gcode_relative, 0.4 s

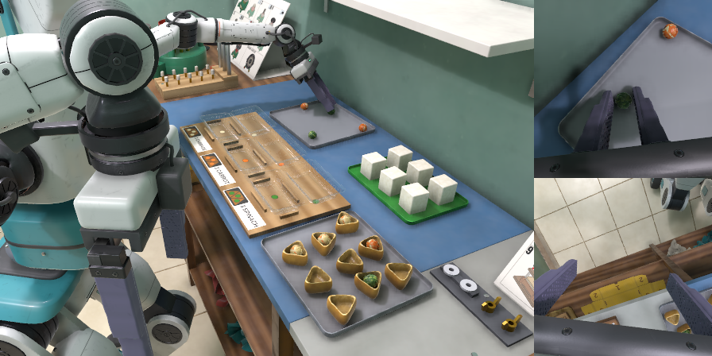R 342 -376 262, 0 0 -100, 0 100 0, 128. L 569 624 38, 59 -11 -80, -18 -98 0, 28. Base. Camera 485 -688 616, -8 83 -55, 100 8 -1

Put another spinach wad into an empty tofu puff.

T2 G91 G1 X4.3 Y-0.7 Z-11.8
